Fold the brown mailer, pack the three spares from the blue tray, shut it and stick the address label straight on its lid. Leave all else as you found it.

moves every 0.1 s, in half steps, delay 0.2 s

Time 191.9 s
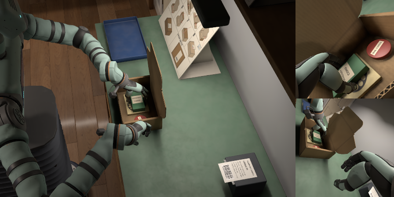C548 R489783454511598514562482576031t512517604i517561605m504561605e424755374 L483815524500600500402500481049t513487605i518426605m503425605e423781585

Li500498500m500499500
R498494502 L498494502t500505500i500501500m500502500
R496478516502506498500 L496482502500504500500i500502500m500503500
R495456532503512494500 L494466503500510498500
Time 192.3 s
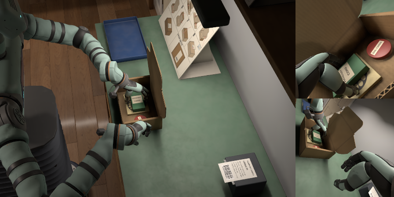C548 R489783454511598514562482576031t512517604i517561605m504561605e424755374 L483815525500600500402500481063t513497605i518422605m503421605e423781585

R494444540503516492500 L491462505498520496500
R494440542505516492500 L491466509496530496500
R494442542505516492500 L491470509496536496500
R494442542505516492500 L489470509496538496500
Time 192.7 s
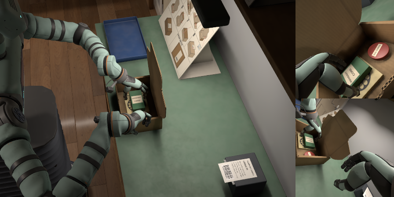C548 R489774461517598515568478570031t512517604i517561605m504561605e428753376 L482809525502600499400502493062t513498605i518423605m503423605e423779588

R494442542505516492500 L489470509496538496500
R494442542505516492500 L489470509496538496500
R494442542505516492500 L489472509496538496500
R494442542505516492500 L489474511496538496500t500499500i500502500m500502500
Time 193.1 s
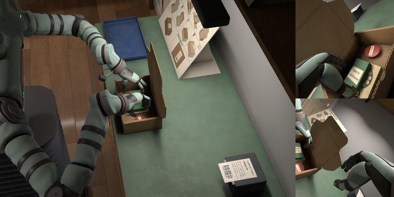C548 R488762470524596516575472560031t512517604i517561605m504561605e436749381 L480803527505600496403505522062t513498605i518423605m503423605e420775597

R496448544505516492500 L488480517496536496500t500497500i500503500m500501500
R499456548505516492500 L490488521496536496500t500499500i500502500m500501500
R505470555505516492500 L491494525496538496500t500498500
R508484561505516492500 L493496529496538496500t500496500i500503500m500502500
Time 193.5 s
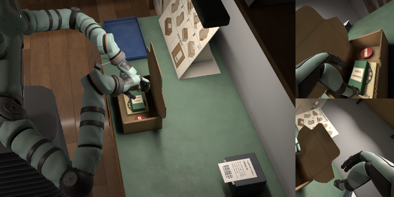C548 R488750479531594515580465549031t512517604i517561605m504561605e446744390 L478798530507599492413510548059t513497605i518425605m503424605e416771605

R511492565503516492500 L493498531496538496500t499499500i500502500m500501500
R511494567503516492500 L493496529496538496500t499496500i500505500m500505500
R511494567505516492500 L493496529496538496500t500496500i500505500m500505500
R511492565505516492500 L491496529496538496500t500496500i500505500m500505500
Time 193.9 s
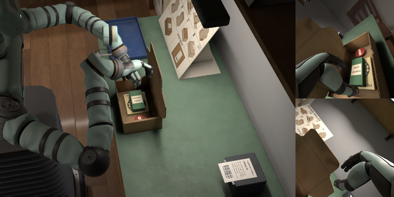C548 R491747493538592513584460537031t512517604i517561605m504561605e456741405 L477798536507599487431514571055t513495605i518428605m503426605e410769611

R512492563505516492500 L493496529497538494500t500496500i500505500m500505500
R514494564505516492500 L493498527499538494500t500496500i500505500m500505500
R513494566505516490500 L493498527498538496500t500496500i500505500m500505500
R512494563505514490500 L493496525498536496500t500496500i500504500m500505500
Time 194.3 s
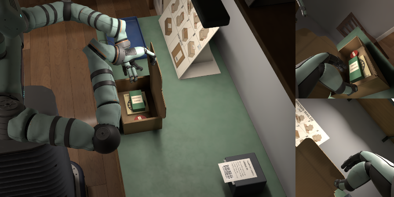C548 R494746508544589511585454525031t512517604i517561605m504561605e463740424 L476798542507598483455519587044t513490605i517434605m503432605e407767614

R506496541503510494500 L494496516498524496500t500496500m500504500
R501496512502504498500 Lt500496500m500503500
L496496498500502500500i500502500
R497496494 Lt500499500i501500500
